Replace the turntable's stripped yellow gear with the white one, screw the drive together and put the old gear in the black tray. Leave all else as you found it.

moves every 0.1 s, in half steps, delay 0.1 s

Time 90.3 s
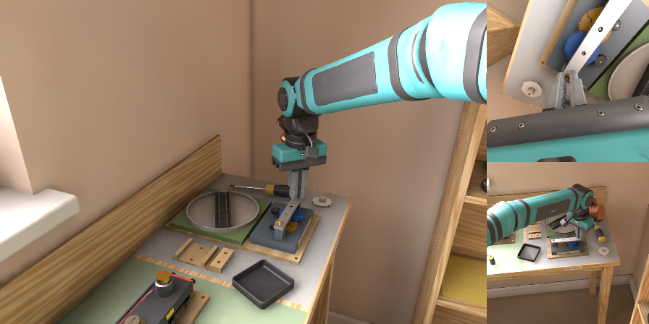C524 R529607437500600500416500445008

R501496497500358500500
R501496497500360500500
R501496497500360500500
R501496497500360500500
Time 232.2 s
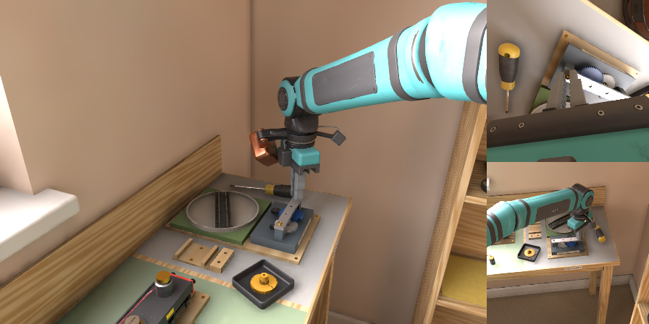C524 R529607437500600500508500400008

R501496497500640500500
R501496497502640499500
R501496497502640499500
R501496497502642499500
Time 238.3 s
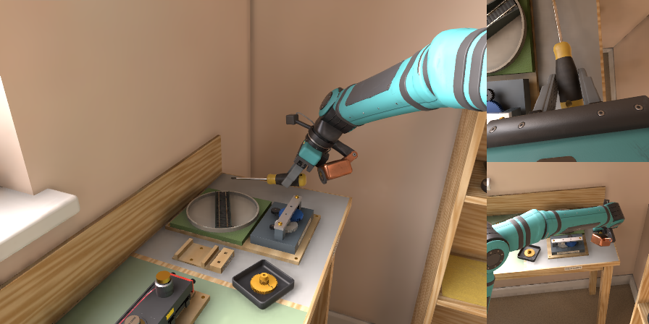C524 R526607464455588512525500597033

R525382464490466447500
R520382464493462443500
R511386464497458442500
R503398459500456440500
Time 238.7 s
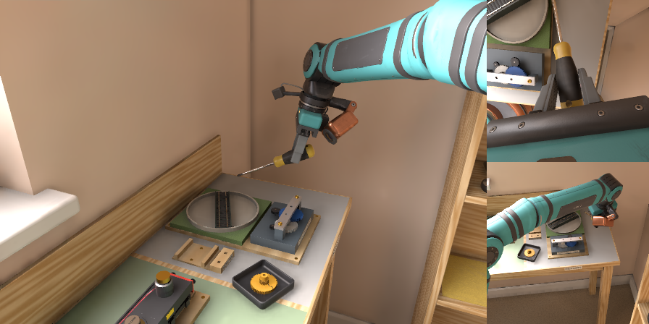C524 R530588458484599501503499600033

R496408455503456441500
R489422448507454441500
R483432442511452444500
R475442434516450446500
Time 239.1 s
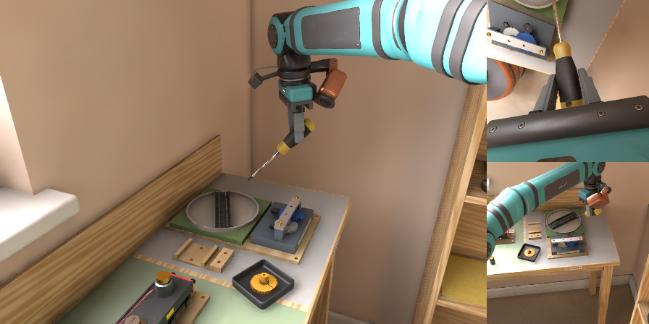C524 R528575451517598505476499597033

R472448427520448449500
R469456420523448451500
R470460413524446453500
R471468405529446458500
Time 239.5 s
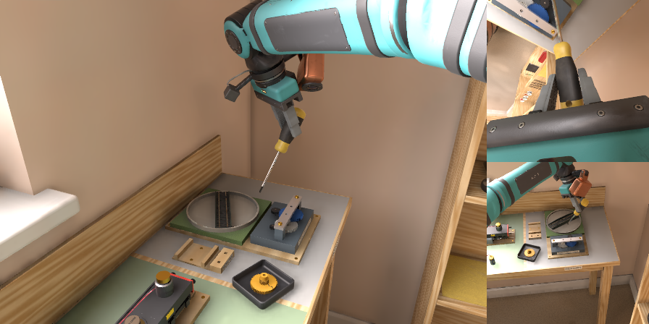C524 R523567438541587526447499585033

R473472402530448461500
R478478398531448468500
R482484398531450472500
R488494408527456478500
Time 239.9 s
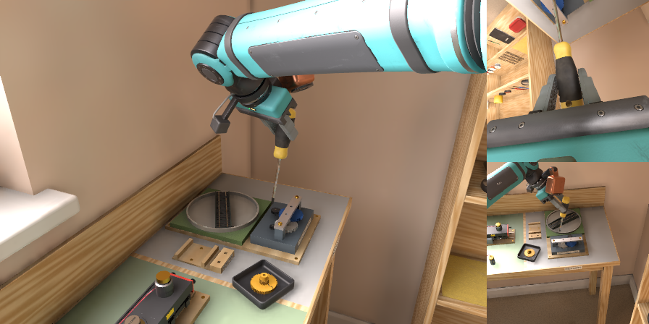C524 R519563421546570555424499565033

R491502425524466484500
R495512452515478490500
R498518472
R501518488
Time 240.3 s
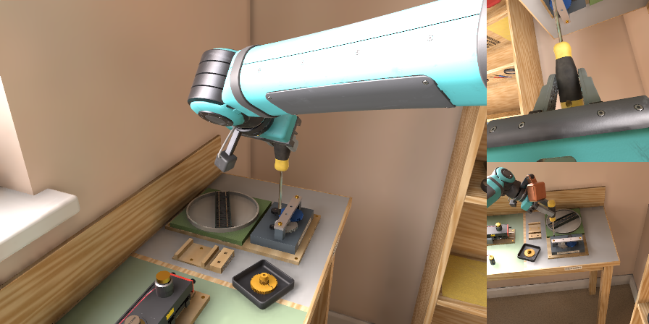C524 R518565411541560569414499551033

R502514495
R501506497500500500500
hold
hold
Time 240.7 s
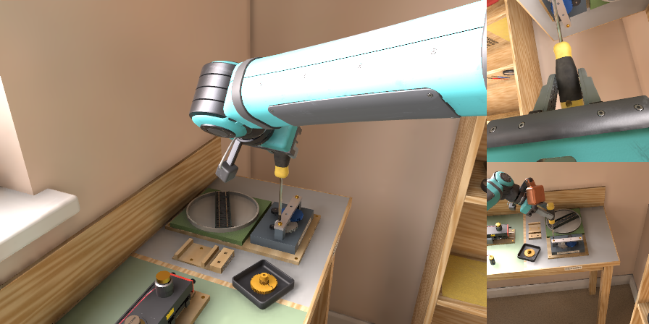C524 R518567411540560569414499551033

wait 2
R502500499
R504502498
R504504498499500498500
R501504497
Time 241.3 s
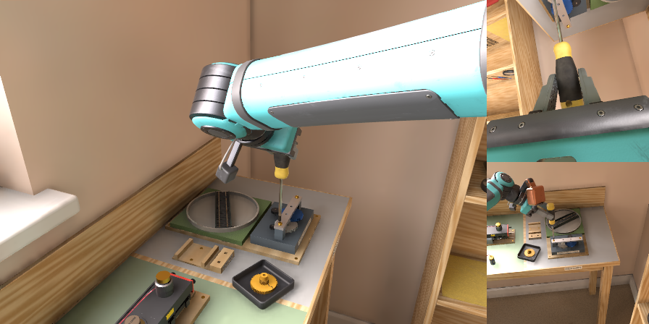C524 R518568411541560569414499551033

R501504497
R501504497500504500500
R501504497500510500500
R501504497500520500500
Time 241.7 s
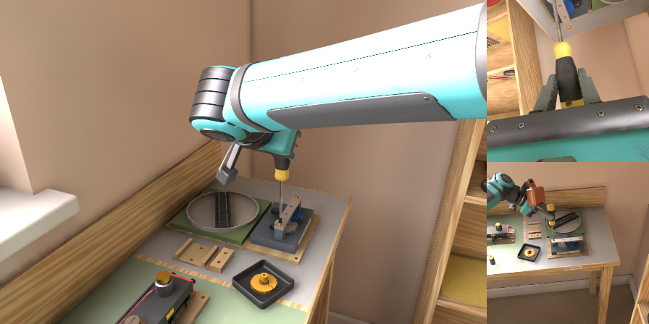C524 R518569411542560568415500553033

R502504499500530500500
R504502498500538500500
R504502498501540502500
R504502498501542502500
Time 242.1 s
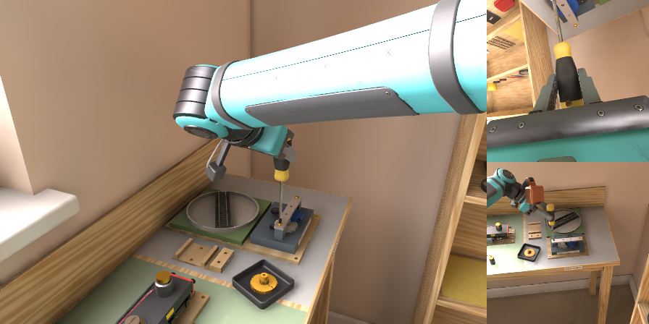C524 R518569410555560558427501568033

R504502498501542502500
R504502498501544502500
R504502498503544501500
R504502498502544499500
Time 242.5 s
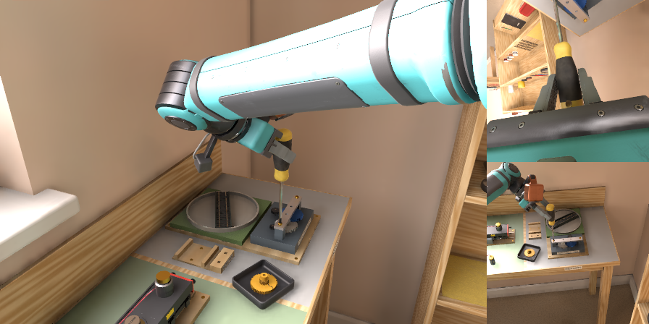C524 R518569410567560543446501584033

R504502498502542499500
R504502498502542499500
R504502498503542501500
R503502496503544501500
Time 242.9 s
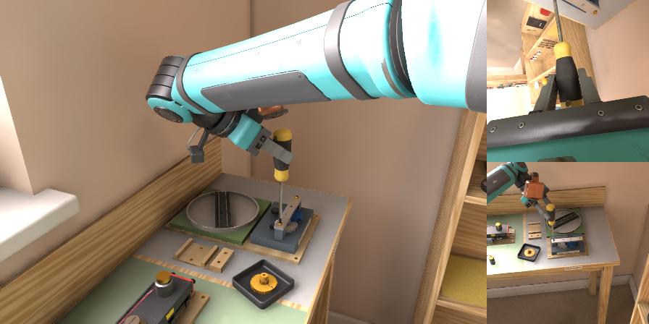C524 R518569410576560525468501595033

R503502496503544501500
R503502496503544501500
R503502496502544499500
R503502496502544499500
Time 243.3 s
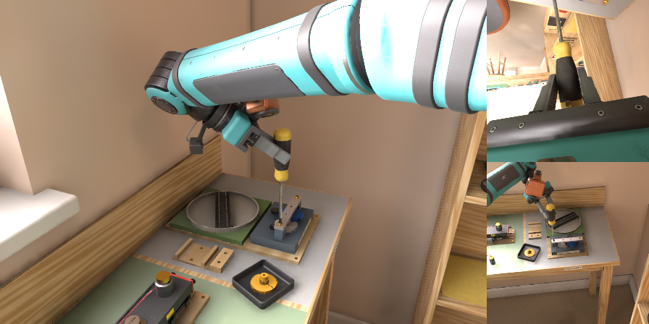C524 R518569410580560506492500600033

R504502498502540499500
R504502498503534501500
R504502498502524499500
R504502498502516499500
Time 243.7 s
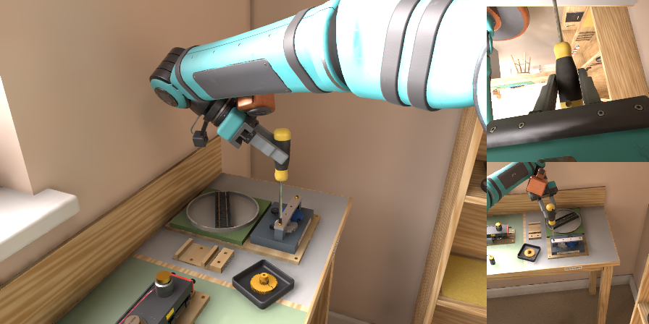C524 R518569409579560490512501599033

hold
hold
hold
R504500498502496499500
R504500498502492499500
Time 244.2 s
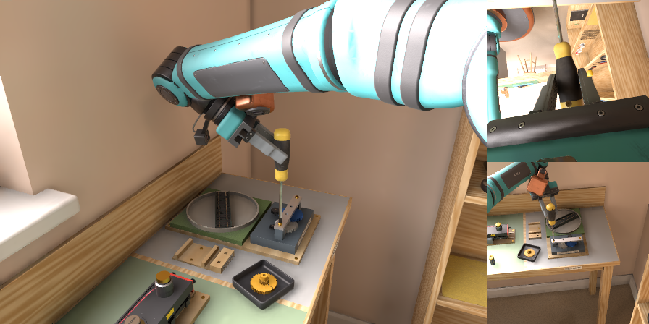C524 R518569409579560488514501599033

R504494498502488499500
R504490498502486499500
R502484499
R501478497
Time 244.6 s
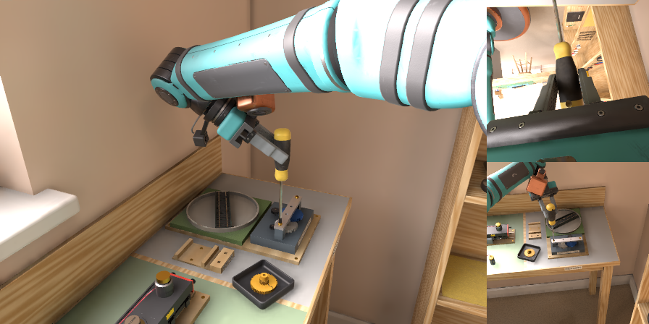C524 R519568410580560494508500600033

hold
R501490497
hold
hold
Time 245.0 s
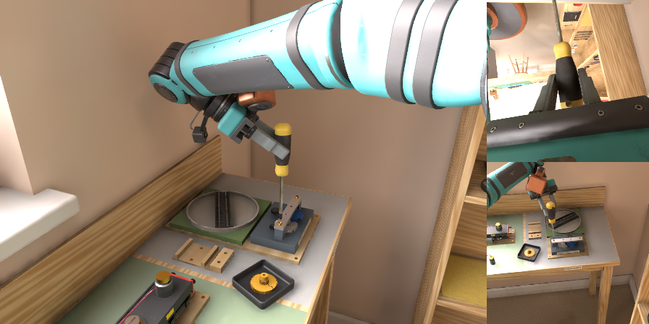C524 R519566410580560495506500600033

R503494501500492500500
R504494505500484500500
R508492512500468500500
R510492517501456502500
R512490521501446502500
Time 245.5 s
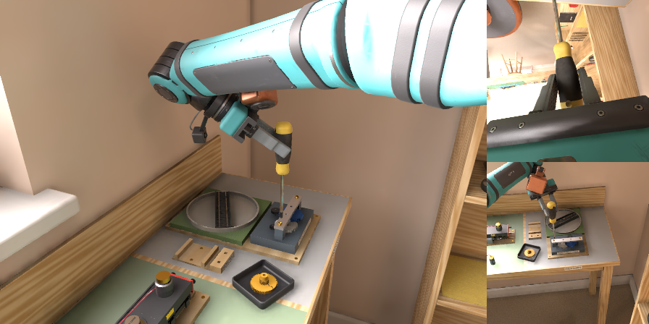C524 R520566412580560507491500600033

R511488523501440502500
R511488523502436499500
R510490526502436499500
R510490526502436499500
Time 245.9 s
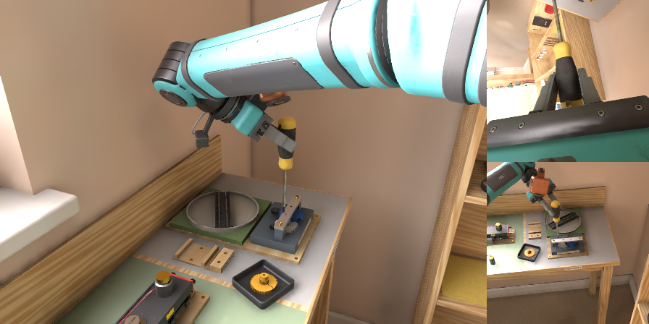C524 R521565416574560531461500592033

R510492526500436500500
R510494526501436502500
R510494526501436502500
R510496526501436502500
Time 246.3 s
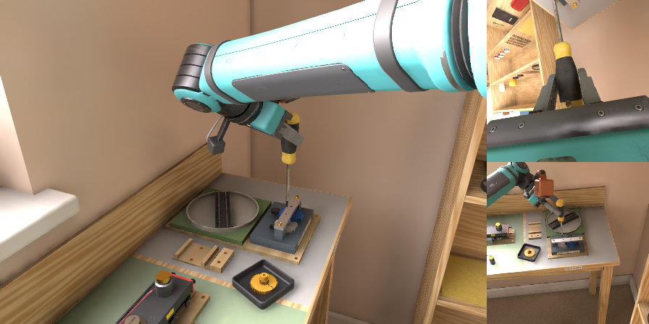C524 R523564421558560555431500572033

R509496524502436499500
R509496524502436499500
R509494524501436502500
R509496524501436502500
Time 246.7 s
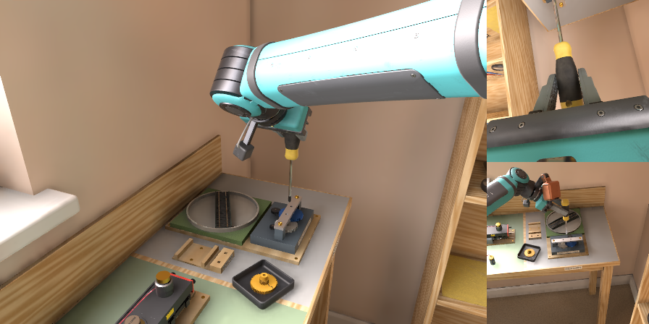C524 R524564425534560573409501542033

R509496524501436502500
R509496524501436502500
R510494522501438502500
R509494520503444501500
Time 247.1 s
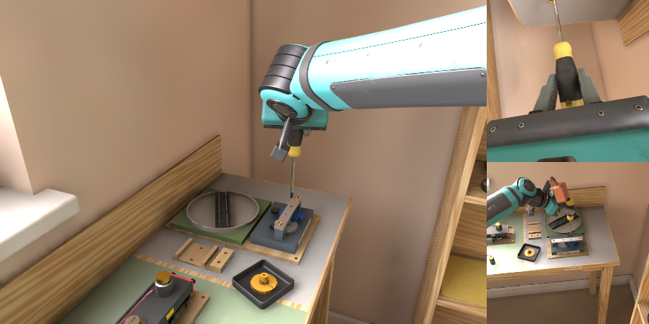C524 R525564430505561579400500506033

R509494518503450501500
R508494516503456501500
R508494516501460502500
R507494514500462500500
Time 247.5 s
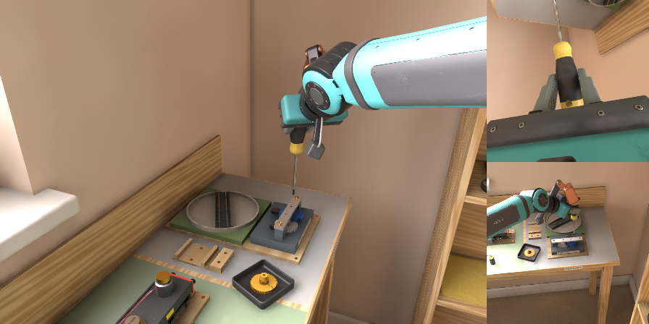C524 R526564433481560578403500477033

R507494514502462499500
R507496514502462499500
R509498514502460499500
R506500513501460502500
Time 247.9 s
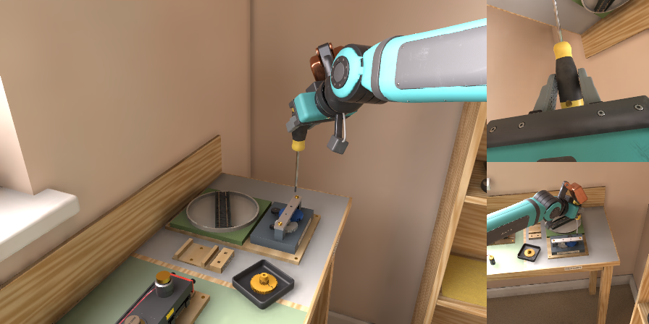C524 R528564436465560572410500456033

R504506509501468502500
R503510505501480502500
R502512499
R501510497
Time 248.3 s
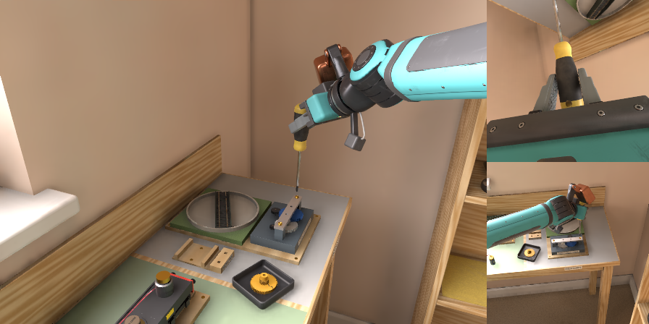C524 R528566438453560564419500441033

hold
hold
hold
hold
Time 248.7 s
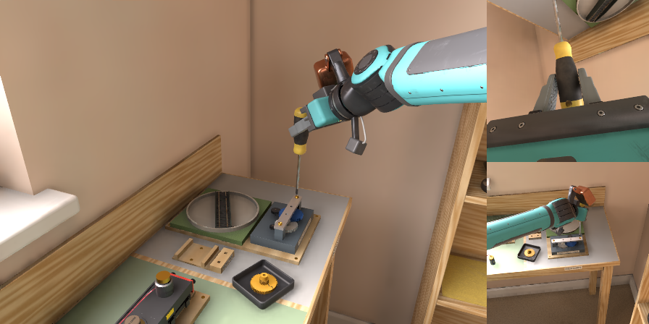C524 R528567438453560564419500441033

R501498497
hold
R504502498
R504504498502498499500
R504506498
R501504497
R501504497500504500500
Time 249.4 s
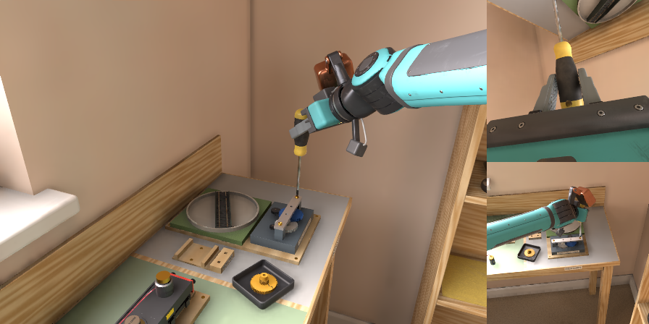C524 R528568438452560564420501440033

R501504497500510500500
R503504496500518500500
R504502498500528500500
R504502498500534500500
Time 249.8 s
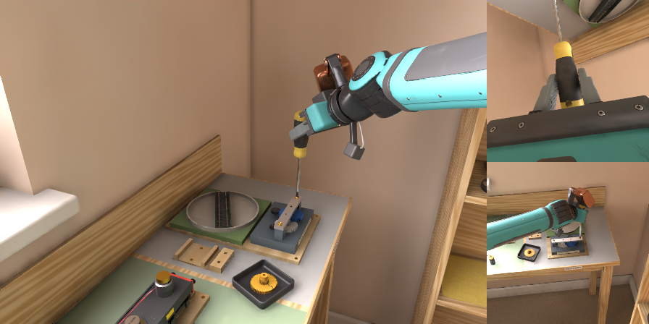C524 R528569438457559568416501446033

R502502499498536501500
R502502499498536501500
R502502499498536501500
R502502499498536501500
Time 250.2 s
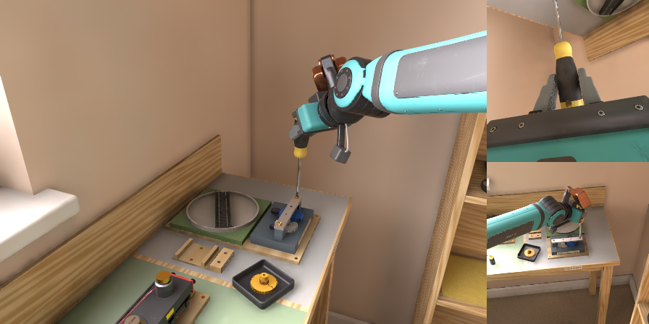C524 R529569438472560575407501464033

R501502497499538503500
R502502499499540503500
R502502499499544503500
R502500499501544502500
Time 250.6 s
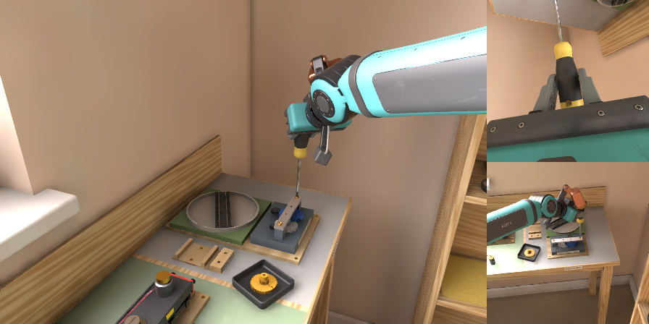C524 R529569438489560579401501485033

R503500501501546502500
R504500500501546502500
R504500500501546502500
R504500500501542502500
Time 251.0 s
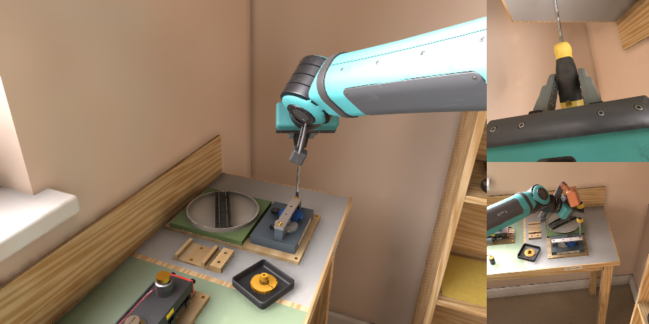C524 R529569438509560580401501511033

R504500500501534502500
R504500498503526501500
R504500498503520501500
R504500498503518501500
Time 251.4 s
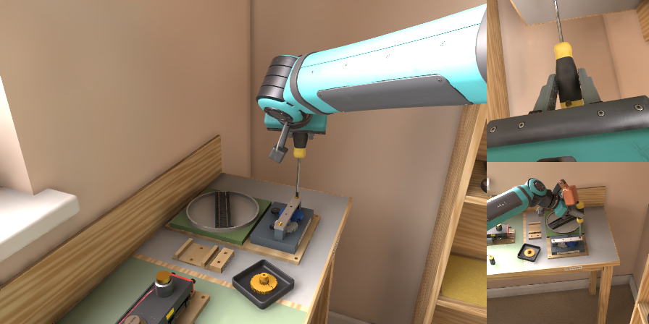C524 R529569438523560577404501528033

R504500500501518502500
R504500500501520502500
R504500498501526502500
R502500499503532501500
